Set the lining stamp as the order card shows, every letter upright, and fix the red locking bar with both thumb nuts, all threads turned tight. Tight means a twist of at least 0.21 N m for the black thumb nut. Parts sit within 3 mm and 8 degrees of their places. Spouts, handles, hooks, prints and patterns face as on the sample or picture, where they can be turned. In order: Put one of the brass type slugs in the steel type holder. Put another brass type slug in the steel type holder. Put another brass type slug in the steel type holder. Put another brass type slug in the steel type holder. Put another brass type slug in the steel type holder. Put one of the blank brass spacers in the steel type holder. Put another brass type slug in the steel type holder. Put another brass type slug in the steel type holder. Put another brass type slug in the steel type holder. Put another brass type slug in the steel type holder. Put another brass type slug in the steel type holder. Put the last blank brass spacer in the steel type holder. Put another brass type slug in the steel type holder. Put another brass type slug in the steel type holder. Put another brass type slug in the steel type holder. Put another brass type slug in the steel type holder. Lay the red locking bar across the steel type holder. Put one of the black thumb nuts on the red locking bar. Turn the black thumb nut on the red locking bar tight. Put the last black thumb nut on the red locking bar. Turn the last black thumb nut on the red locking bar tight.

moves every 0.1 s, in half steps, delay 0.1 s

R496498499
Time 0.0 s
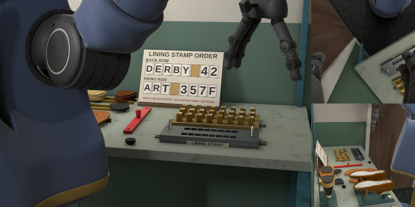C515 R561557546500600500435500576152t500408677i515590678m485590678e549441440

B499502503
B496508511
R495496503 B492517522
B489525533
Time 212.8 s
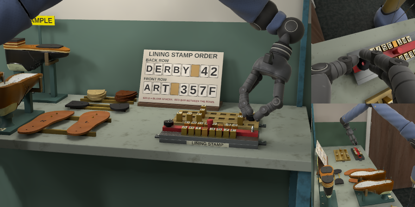C515 R568603603456582465421483559010t500480676i515501674m485523678e497475601

hold
R496496499
hold
R498498500
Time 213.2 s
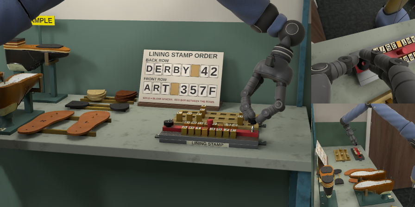C515 R569603603456583465421483559010t500480676i515501674m485523678e497475601

R500500502
R499504506
R497504505
R497506503
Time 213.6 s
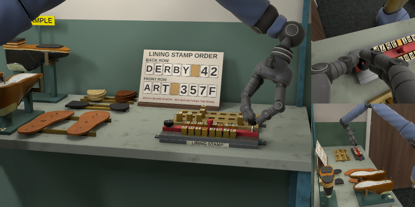C515 R569604604456583464421483559010t500480676i515501674m485523678e497476601

R496506499
R497508497
R498508498502500500500
R498508498
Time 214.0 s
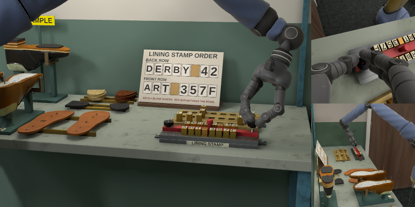C515 R569607604456583465421483559010t500480676i515501674m485523678e498478601

R497508497
R496506499
R498506500
R497508497
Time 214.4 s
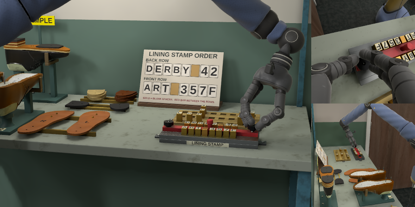C515 R569609604456583465421483559010t500480676i515501674m485523678e499479600

R498496498
hold
R497498497
hold
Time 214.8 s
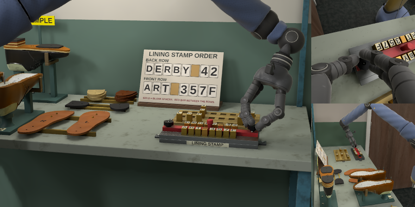C515 R569609604456583465421483559010t500480676i515501674m485523678e499479600

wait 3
R497498497500498500500t500504499m500494499
Rt500499500m500501500
R497496497t500498500i500502500m500502500
R497496497500502500500t500497500i500504500m500503500
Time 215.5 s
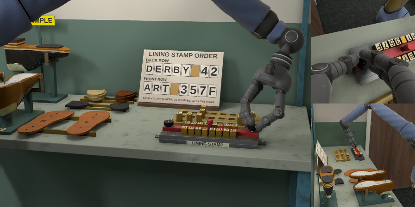C515 R569609604456583465420483558011t500479677i515501674m485524678e499479601

R497494497t500496500i500505500m500503500
R496494499505496495500t500491500i500518502m500509500
R496494499510490490500t500494500i500521503
R494492499515484487500t500496500i500519503m500504500
